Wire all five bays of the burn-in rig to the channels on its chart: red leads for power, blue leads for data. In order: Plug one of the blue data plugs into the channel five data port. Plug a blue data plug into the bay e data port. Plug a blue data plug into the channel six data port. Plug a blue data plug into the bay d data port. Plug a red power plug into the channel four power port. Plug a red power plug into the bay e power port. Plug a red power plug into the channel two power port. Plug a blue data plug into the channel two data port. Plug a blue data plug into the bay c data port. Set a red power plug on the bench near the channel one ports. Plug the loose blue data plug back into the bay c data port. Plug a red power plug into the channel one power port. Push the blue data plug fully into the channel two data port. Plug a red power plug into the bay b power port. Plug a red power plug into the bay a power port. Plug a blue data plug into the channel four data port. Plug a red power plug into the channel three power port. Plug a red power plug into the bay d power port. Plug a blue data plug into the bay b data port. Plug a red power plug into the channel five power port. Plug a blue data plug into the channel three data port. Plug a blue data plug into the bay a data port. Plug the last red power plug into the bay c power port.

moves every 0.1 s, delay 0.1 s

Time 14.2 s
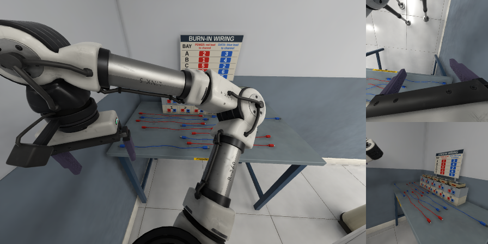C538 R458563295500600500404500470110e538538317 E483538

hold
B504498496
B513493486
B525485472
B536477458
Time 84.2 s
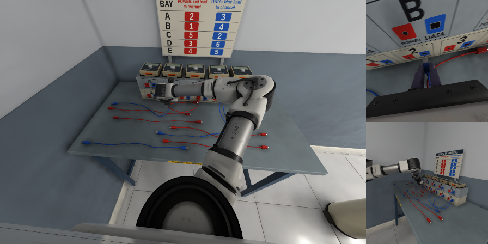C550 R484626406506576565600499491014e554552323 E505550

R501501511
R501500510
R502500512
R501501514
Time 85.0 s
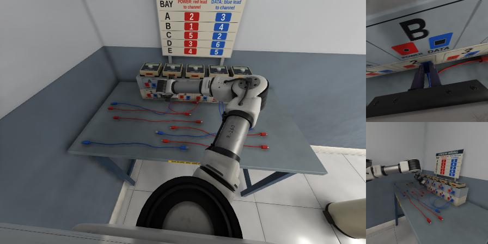C550 R485626413506576564600499491014e551553326 E505550

hold
R500502503
R500502499
R500502498
hold
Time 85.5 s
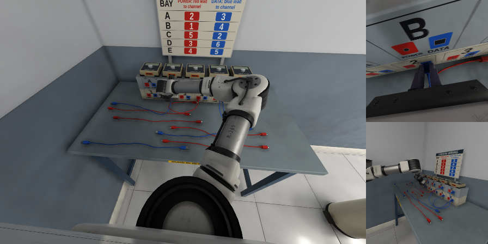C550 R485625412506576565600499491014e552553325 E505550

hold
R499501497500500500500
R499500495
R499500492
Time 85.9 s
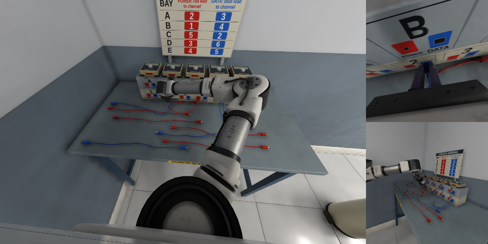C550 R485626412506575566600500491014e552553325 E505550

R499500488
R498500484
R498500481
R498502481500501500500
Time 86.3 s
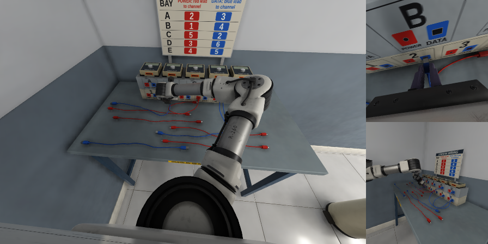C550 R484626407506575566600500491014e553552324 E505550

R496504479500503500500
R494505475500507500500
R493505471500511500500e490498506
R493504472500515500500e485498509
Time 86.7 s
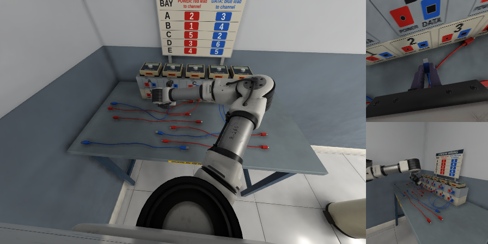C550 R483627398510575565599500485014e554552323 E505550

R493503476500517500500e480500512
R493502480499518500500
R494501482499518500500
R494501484500518500500
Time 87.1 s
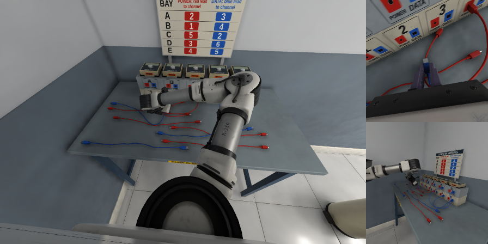C550 R480628388526575561592500461014e547552328 E505550

R494501486500518500500
R494501487500517500500
R494501486499517500500
R494502486500518500500
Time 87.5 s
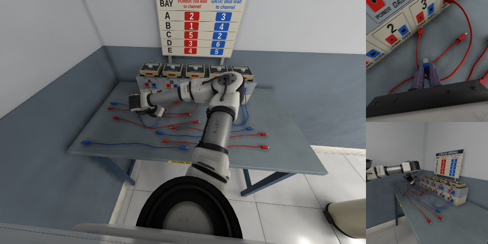C550 R477629382540575553580500440014e538555332 E505550

R494504487500518500500
R495505490500515499500e478500507
R497506493499511500500e480492504
R498505495500507500500e487493502
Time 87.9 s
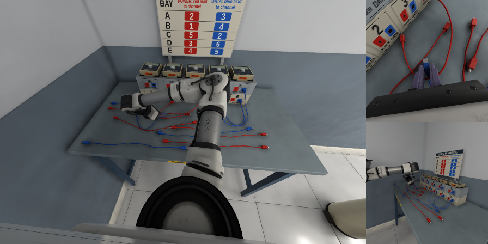C550 R475630377552575542564499423014e529557336 E505550

R499504496500505500500
R499504498500503500500
R499503499500502500500
hold
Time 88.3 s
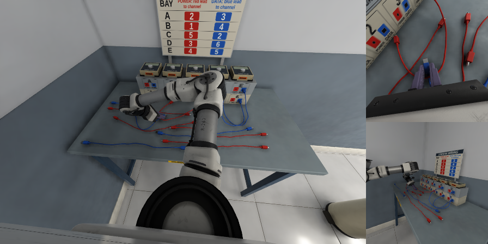C550 R475632376554575538558499419014e526556337 E505550

hold
hold
R500500500500500500514
hold
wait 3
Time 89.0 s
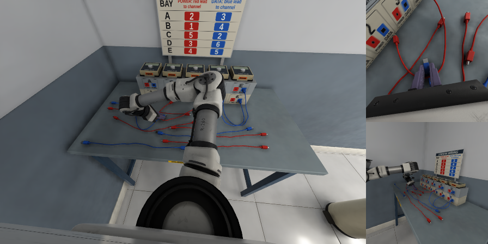C550 R475632376555575538558499418014e525556337 E505550

hold
R500495502
R501486504500499500500
R503476510501497501500
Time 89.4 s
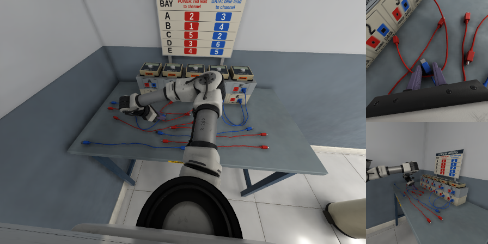C550 R474632376554575538558499418028e525556337 E505550

R506469519501495501500
R510469531501493502503
R513475541502491503500
R515487547502489503500
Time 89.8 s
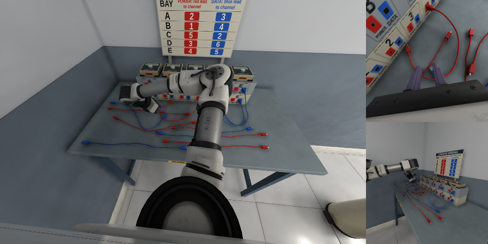C550 R477620384551575542563501422028e530549334 E505550

R516501550502488503500
R514513544502490503500
R510522532502492503500
R505522518501495502500
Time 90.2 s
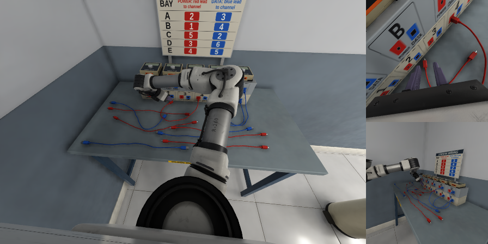C550 R483619403540576551574506433031e536550332 E505550

R502517508
R500510503
R500506501
R500503500500499500500
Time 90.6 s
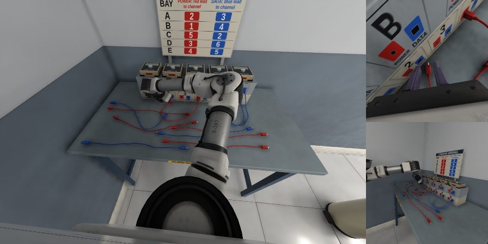C550 R485626408537577553576508436031e537555333 E505550

hold
hold
hold
R499505500
R499510500
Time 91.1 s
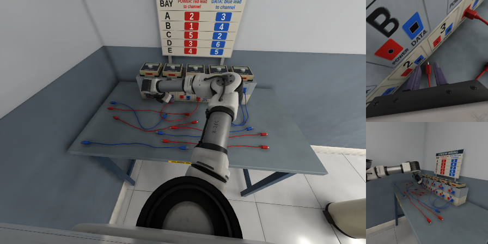C550 R485627408536577553577508437031e538555333 E505550

R499512500
R499511500
R500508500
R500505500
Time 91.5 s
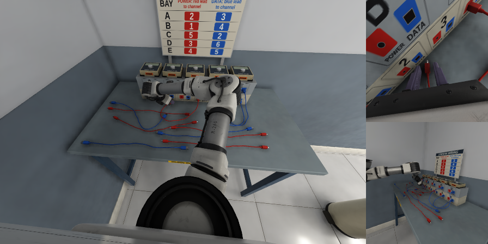C550 R484631408536577553577508437031e537558333 E505550

R500502500
hold
R500501500500500500469
hold
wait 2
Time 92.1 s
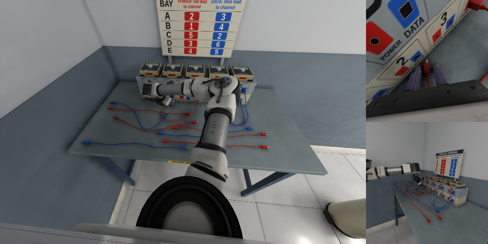C550 R484632408536576553577508437031e537558334 E505550

hold
hold
hold
hold
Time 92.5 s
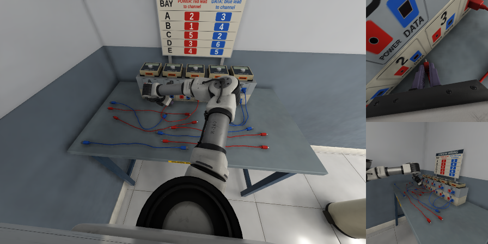C550 R484632408536576553577508437012e537558334 E505550

hold
R502491498
R505481495500499500500
R512472489500497500500
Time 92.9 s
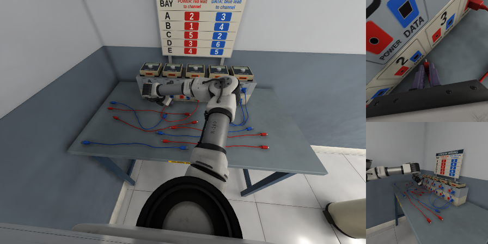C550 R485631408536576553577508437012e537558333 E505550

R519469484500496499500
R526468480499495499500
R531468478499494499500e540486472
R536471477499494500500e544491467
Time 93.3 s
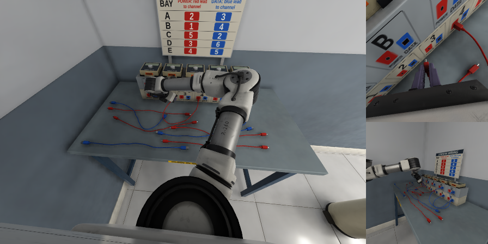C550 R492619402534576555580507441012e547549326 E505550

R539474478499494500500e546499464
R542477480499493499500e545504461
R544479482499492499500e541502458
R546482485499492499500
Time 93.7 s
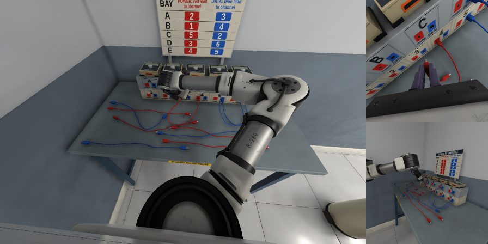C550 R507607392529577557586506449012e566547311 E505550

R547483487499492499500
R548487489499492499500
R549489491499492499500
R550491494499491499500
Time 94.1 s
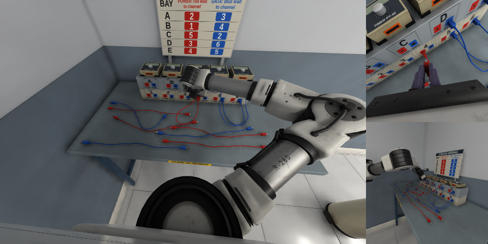C550 R527600387522577559591505460012e580546292 E505550

R551493496499491499500
R551496498500491499500
R551499501500491499500
R551503505500492498500
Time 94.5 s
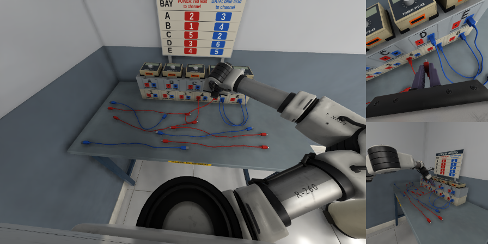C550 R548597385515578561596503472012e589550274 E505550

R550507509500492498500
R548512513499492499500
R545515517499492499500
R537514519500494499500
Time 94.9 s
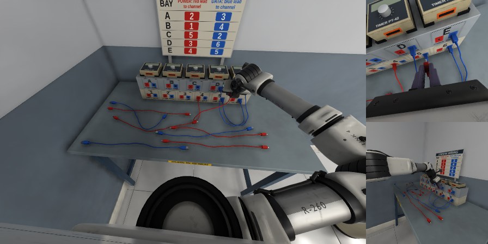C550 R568600388509578562599502484012e592557266 E505550

R527511518500495499500
R516507514500497499500
R508504510
R503502505
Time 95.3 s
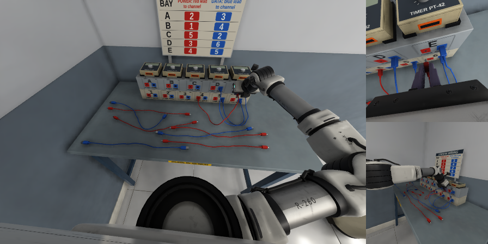C550 R580605395505578562600501491012e592562270 E505550

R500501502
hold
hold
R500500506
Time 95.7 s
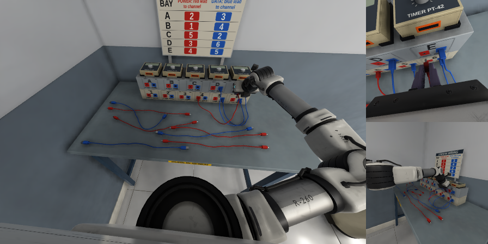C550 R581605396505578562600500491012e592563271 E505550

R501500512500499500500
R501501513
R501501511
R501500509
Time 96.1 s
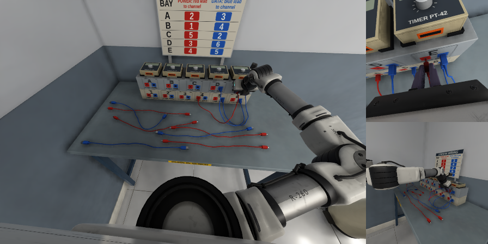C550 R581606400505578562600500492012e591563274 E505550

R501500511
R501502510
R501502510
hold
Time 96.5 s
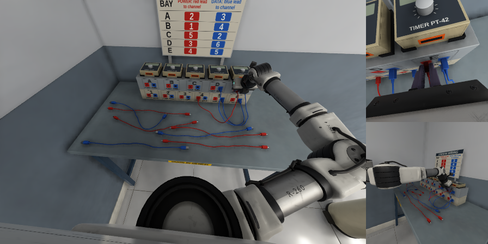C550 R582605403505578562600500492012e590563278 E505550

hold
R501502503
R500502499
hold
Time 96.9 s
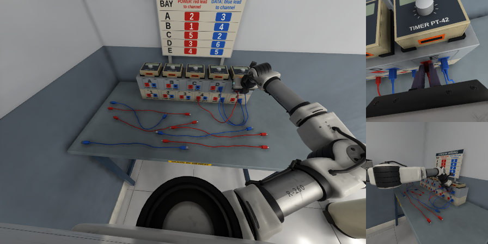C550 R582605403505578562600500492012e590563278 E505550

R500501499
hold
hold
R500501499500500500516
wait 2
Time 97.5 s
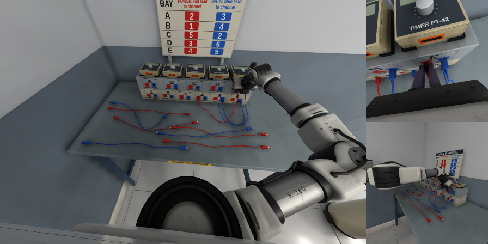C550 R582605403505577563600500492012e591564276 E505550

hold
hold
hold
R498495498500501500500
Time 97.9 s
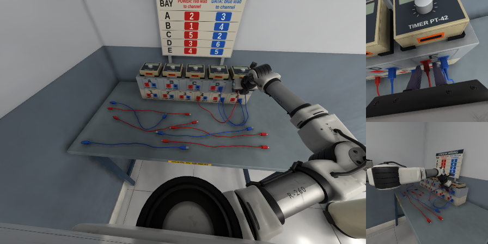C550 R582606402505578563600500492028e591564276 E505550

R496488495500503500500
R490482492500507500500
R483483490500511500500
R476487490500515500500
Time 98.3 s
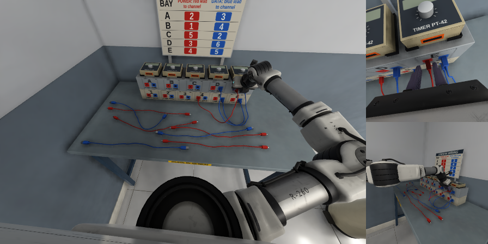C550 R580601400508578562599500487028e590560275 E505550

R473493490500517500500
R471497491500518500500
R471500492500518500500
R471502492500518500500
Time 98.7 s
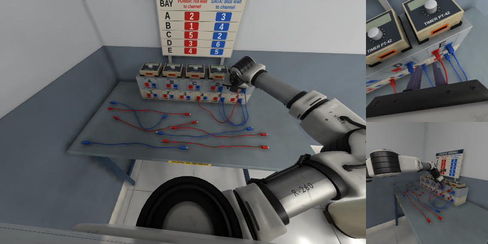C550 R569598396522578559593500464028e588551277 E505550

R471504492500518500500
R470506492500518500500
R470507493500518500500
R471508493500518500500
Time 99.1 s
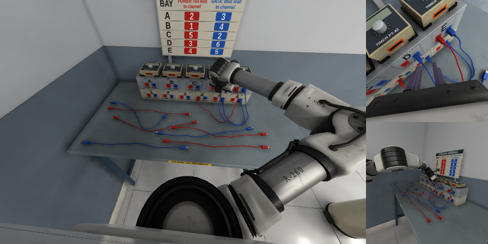C550 R557599393537577552581500442028e583546287 E505550

R471509492500518500500
R470509492500518500500e477495532
R470510492499518500500
R471511492499519500500
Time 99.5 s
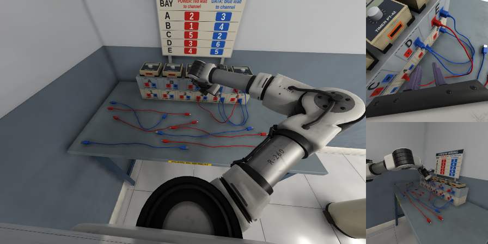C550 R545603390549577540563500423028e575545299 E505550

R471513492500519500500
R471514492500518500500
R470515492500518500500
R471517492500518500500
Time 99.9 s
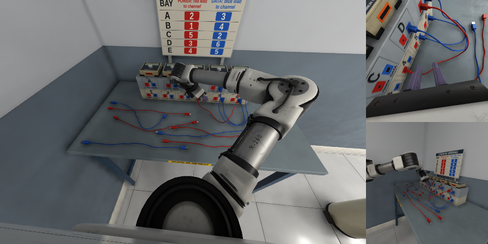C550 R533607386558577526541500409028e565546312 E505550

R471519492500518500500e469506527
R471521492499518500500e467501524
R471522492500518500500e464500523
R474524493500516500500e467501519
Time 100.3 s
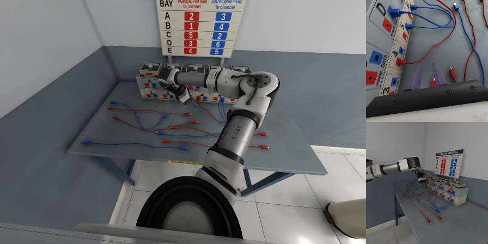C550 R520615383564577509515499401028e552549324 E505550

R479523494500514500500e471500515
R486518496500510500500e480501510
R492513498500506500500e488504507
R497509499
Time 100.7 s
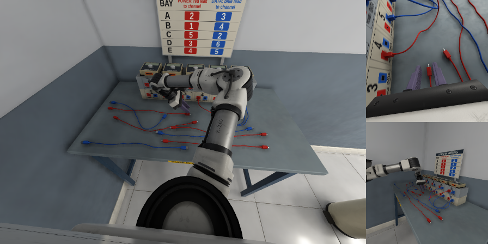C550 R512624381565576496495499400028e540550330 E505550

R499505500500501501500
hold
hold
hold
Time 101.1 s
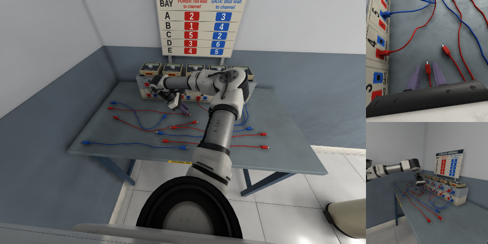C550 R511627380564577494492499400028e539551331 E505550

R500505500500501500500
R500511500500502500500
R500513500500502500500
R500511500
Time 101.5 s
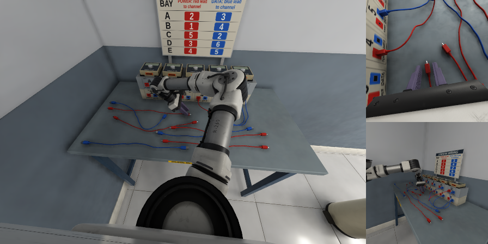C550 R511630380564577493490499400028e539552331 E505550

R500508500
R500505500
hold
hold
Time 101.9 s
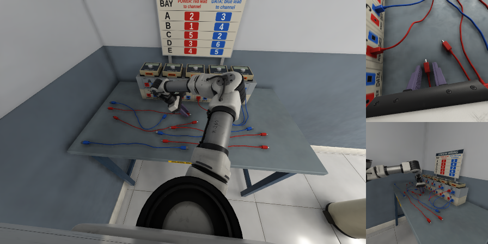C550 R511632380564576493490499401028e539555332 E505550

R500501500500500500472
hold
hold
hold
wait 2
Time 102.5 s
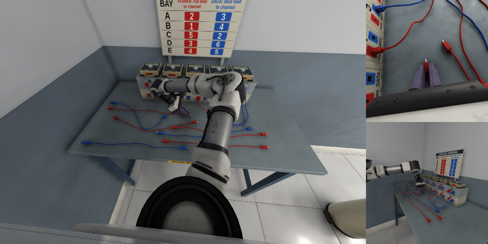C550 R511632380564576493490499401012e539555332 E505550

hold
hold
R499492501500498500500
R497482502500495500500
R493478504500490500500
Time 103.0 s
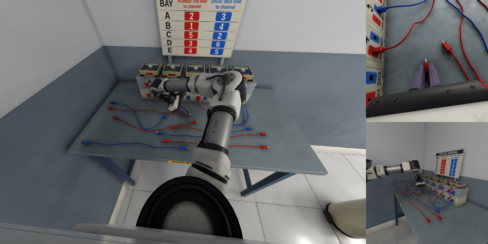C550 R510630381564576494492499400012e539554332 E505550

R489483506500486500500
R486489508500484499500
R484494509500483500500
R484497509500482500500
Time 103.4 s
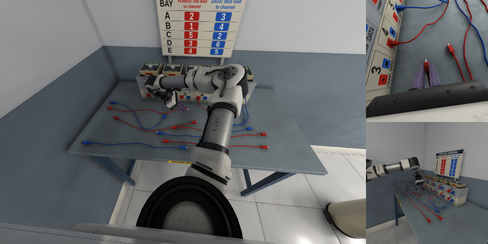C550 R505624383564576507512499401012e538549331 E505550

R485498509500481500500
R485499509500481500500
R484499510500482500500
R484499510500482500500
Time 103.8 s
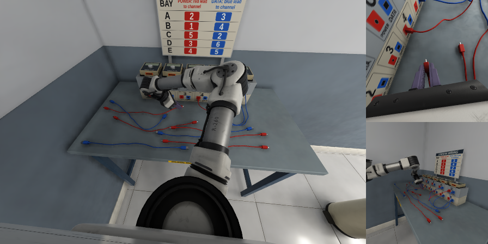C550 R499623387560576524538499407012e536546331 E505550

R484498509500482500500
R485498509500481501500
R485498509500481501500e508504498
R485499509500482500500e512511499
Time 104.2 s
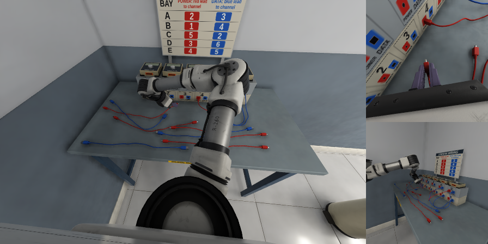C550 R493622391551577539561499421012e536545330 E505550

R485499509500482500500e510509499
R485499509501482500500
R485498509501482500500
R485498510500482500500
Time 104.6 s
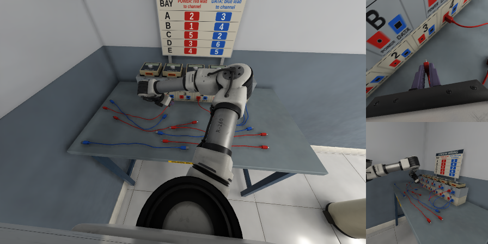C550 R486622395539576551579499439012e540547329 E505550

R484499510500481500500
R484499509500481500500
R485499509500482500500
R485499510500482501500
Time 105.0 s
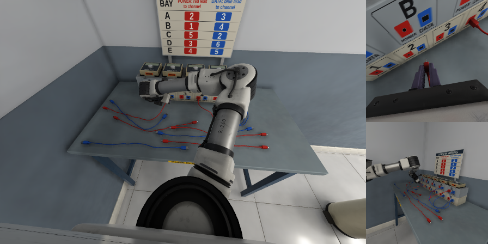C550 R480621399525577559593499463012e542547328 E505550

R485501511500482501500
R488504511500484500500
R491508510500488500500
R495509509500492500500
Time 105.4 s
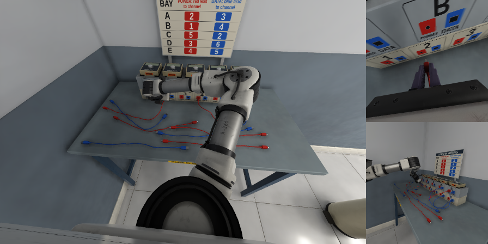C550 R474623403510577563599499486012e544548328 E505550

R498508506500495500500
R500504503
R501502502
hold
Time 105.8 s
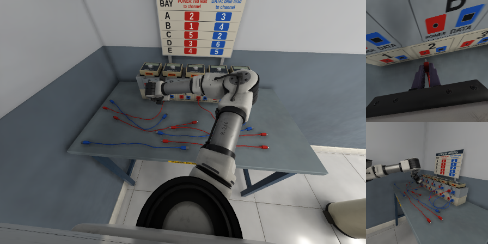C550 R473625406506577564600499492012e545551328 E505550

hold
hold
R501500506
R501500512
R501500513
